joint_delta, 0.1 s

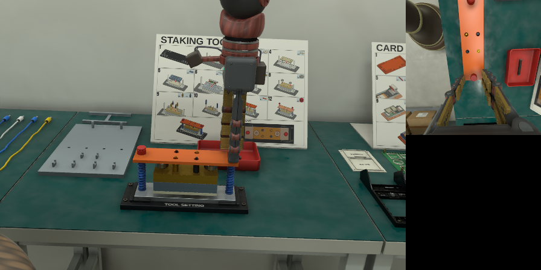R joints 22 23 33 81 0 42 55, 601 -229 927, 1 0 -100, 97 22 0, 45. Torso joints 258. Camera -103 -321 1246, 90 20 -39, 23 -97 4

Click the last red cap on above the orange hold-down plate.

R500492495502500510500500
